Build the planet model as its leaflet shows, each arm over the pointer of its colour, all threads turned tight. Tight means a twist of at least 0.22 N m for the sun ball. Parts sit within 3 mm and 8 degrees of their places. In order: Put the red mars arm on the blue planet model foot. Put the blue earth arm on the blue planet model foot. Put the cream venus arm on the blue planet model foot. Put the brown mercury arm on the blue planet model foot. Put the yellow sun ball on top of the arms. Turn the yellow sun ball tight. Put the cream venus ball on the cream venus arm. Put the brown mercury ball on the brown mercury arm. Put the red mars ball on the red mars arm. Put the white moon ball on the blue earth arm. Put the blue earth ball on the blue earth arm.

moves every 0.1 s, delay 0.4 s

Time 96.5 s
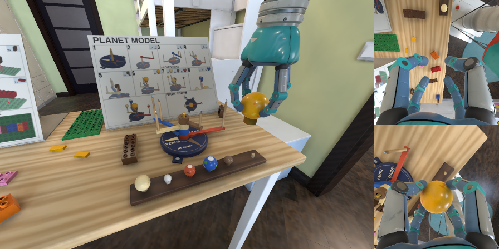C530 R528522315500600500522500402046t500470623i530500623m500529623r470500623e594469294 L447480285500600500591500459042t500527623i527500623m500472623r472500623e377436270 E500531

R456487506501481500500
R468496503501484500500
R484506501501489500500
R495509500500494500500
R499505499
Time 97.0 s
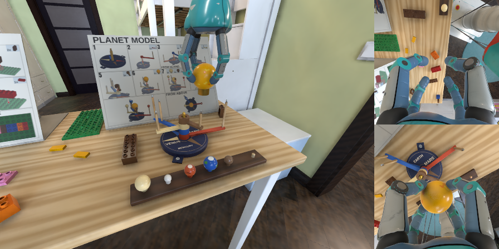C530 R503512326500600499555499417046t500470623i530500623m500529623r470500623e568463299 L447480285500600500591500459042t500527623i527500623m500472623r472500623e377436270 E500531

hold
hold
hold
hold
R500505499
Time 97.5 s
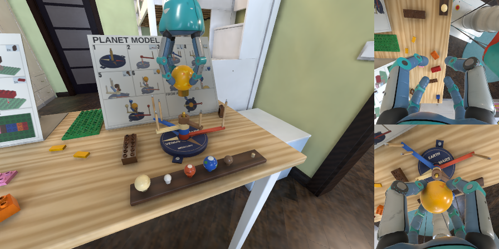C530 R496514326500600499567499426046t500470623i530500623m500529623r470500623e563464299 L447480285500600500591500459042t500527623i527500623m500472623r472500623e377436270 E500531

R501512500
R501518500
R500520500
R499517500
R500512500
R500508499
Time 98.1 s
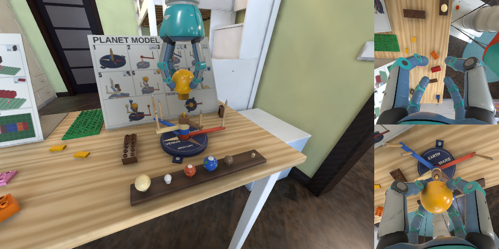C530 R496518327500600500567500425046t500470623i530500623m500529623r470500623e563467299 L447480285500600500591500459042t500527623i527500623m500472623r472500623e377436270 E500531

R500507498
R500506499
R500504499
R500502499
hold
